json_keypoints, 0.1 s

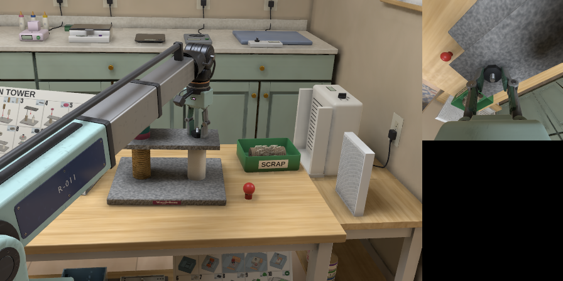R 789 -378 897, 0 0 -100, 59 80 0, 34. Base. Camera -460 -279 1405, 91 -10 -39, -10 -99 3
{"arm": {"points": [789.2, -377.6, 1016.5, 773.2, -399.4, 896.5, 805.5, -355.7, 896.6]}, "base": [0.0, 0.0, 0.000]}

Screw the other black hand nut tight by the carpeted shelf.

{"arm": {"points": [789.2, -377.6, 1016.5, 770.0, -389.2, 896.5, 808.7, -365.9, 896.6]}, "base": [0.0, 0.2, 0.000]}
